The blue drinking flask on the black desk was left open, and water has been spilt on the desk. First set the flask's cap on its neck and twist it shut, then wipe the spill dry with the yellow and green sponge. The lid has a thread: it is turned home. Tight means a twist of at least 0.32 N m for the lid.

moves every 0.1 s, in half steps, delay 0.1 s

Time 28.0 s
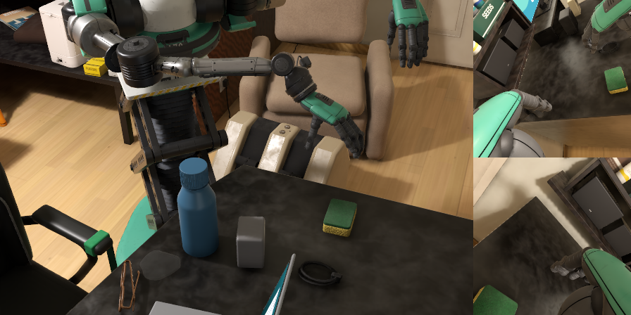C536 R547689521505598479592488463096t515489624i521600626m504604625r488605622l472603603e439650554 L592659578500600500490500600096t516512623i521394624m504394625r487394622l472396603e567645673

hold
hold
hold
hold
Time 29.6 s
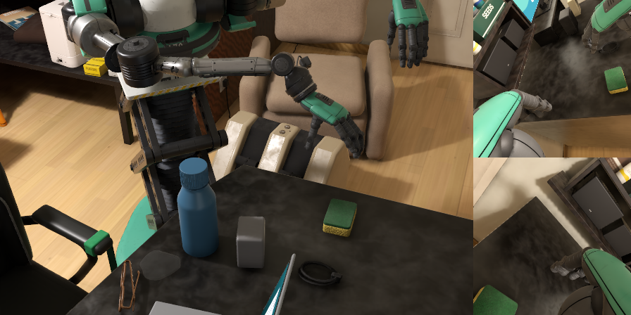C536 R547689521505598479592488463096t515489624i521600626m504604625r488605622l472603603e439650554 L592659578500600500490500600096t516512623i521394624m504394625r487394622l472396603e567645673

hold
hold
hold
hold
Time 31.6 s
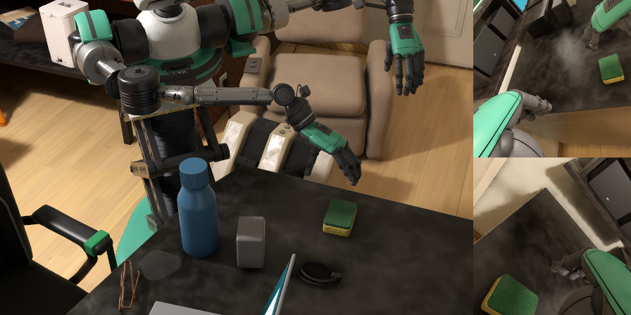C536 R547709521505598480592488463096t515489624i521600626m504604625r488605622l472603603e438664546 L593678577500600501490499600096t516512623i521394624m504394625r487394622l472396603e566658674

R498536499e498538477 L500536500e496530500
R499534502e498536477 L499536502e495530502
R499532502e498536477 L498534504e493532501
R499522502e498534477 L498524504e494534499
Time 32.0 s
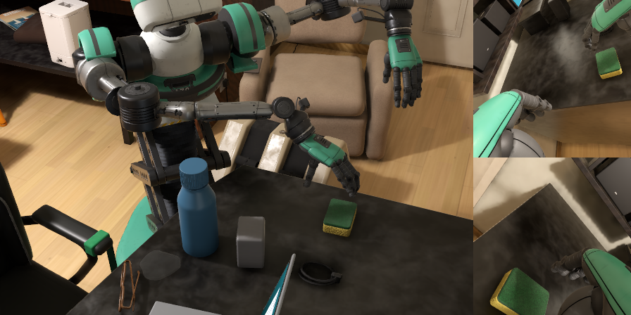C536 R547718521505598480592488463096t515489624i521600626m504604625r488605622l472603603e438672541 L593687577500600501490499600096t516512623i521394624m504394625r487394622l472396603e565665674

Re497518483 L498508504498500499500e496524500
R499496502498500499500 L498496504
R499490502
hold
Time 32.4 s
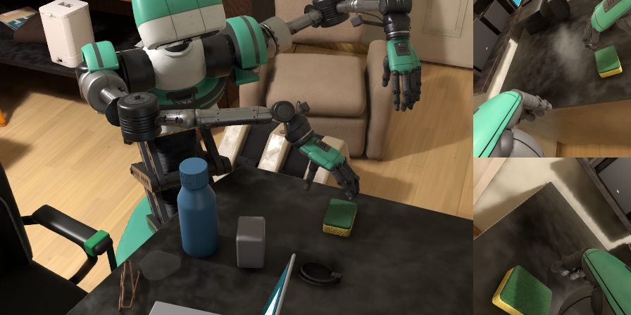C536 R547719520505598479592487463096t515489624i521600626m504604625r488605622l472603603e437676538 L593688577500600500490500600096t516512623i521394624m504394625r487394622l472396603e564670675

hold
hold
hold
hold
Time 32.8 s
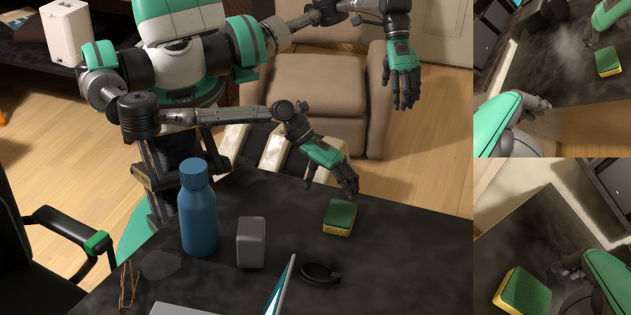C536 R547719521505598479592487463096t515489624i521600626m504604625r488605622l472603603e437676538 L593688578500600500490500600096t516512623i521394624m504394625r487394622l472396603e564670675

R499500502
hold
hold
hold
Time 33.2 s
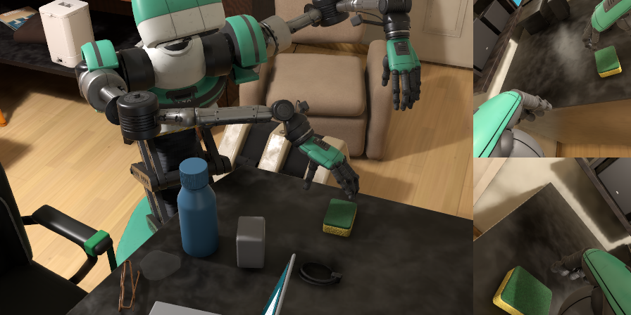C536 R547719521505598479592487463096t515489624i521600626m504604625r488605622l472603603e437676538 L592688578500600500490500600096t516512623i521394624m504394625r487394622l472396603e564670675

hold
hold
hold
hold
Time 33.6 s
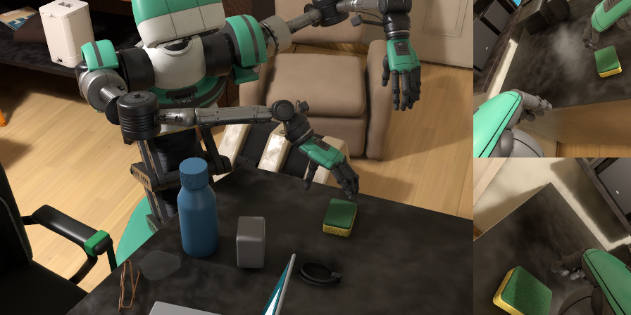C536 R547719521505598479592487463096t515489624i521600626m504604625r488605622l472603603e437676538 L592688578500600500490500600096t516512623i521394624m504394625r487394622l472396603e564670675

hold
hold
hold
hold
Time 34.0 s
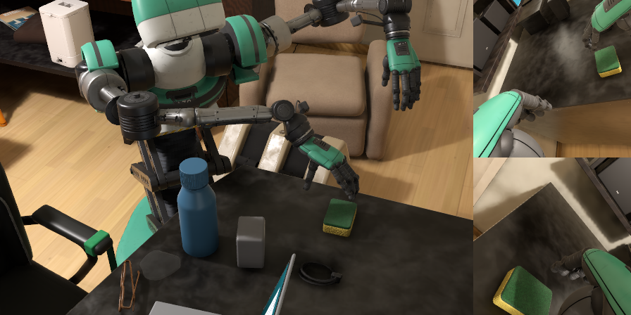C536 R547719521505598479592487463096t515489624i521600626m504604625r488605622l472603603e437676538 L592688578500600500490500600096t516512623i521394624m504394625r487394622l472396603e564670675

hold
hold
hold
hold
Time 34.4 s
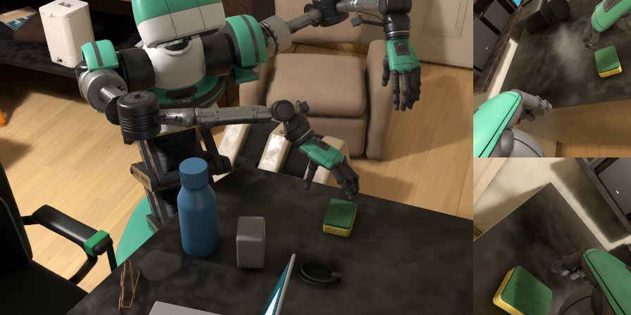C536 R547719521505598479592487463096t515489624i521600626m504604625r488605622l472603603e437676538 L592688578500600500490500600096t516512623i521394624m504394625r487394622l472396603e564670675

hold
hold
hold
hold
